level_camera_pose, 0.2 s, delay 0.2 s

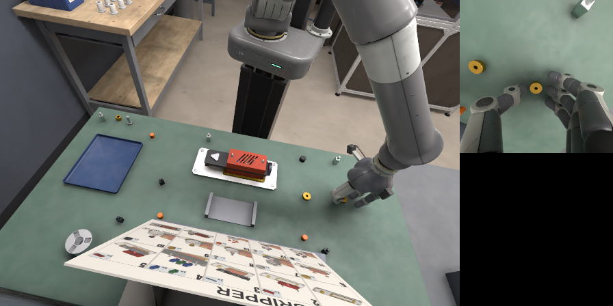R 424 612 303, 0 100 0, 96 0 28, 38, tips 0 -32 176, 30 30 178, 0 30 178, -30 30 178. Base. Camera 641, 7 80 59, 100 -9 0
R606653326500600500596500528038t500500500i500500500m500500500r500500500 B500500500

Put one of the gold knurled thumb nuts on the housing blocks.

R606654326500600500596500528038i500501500
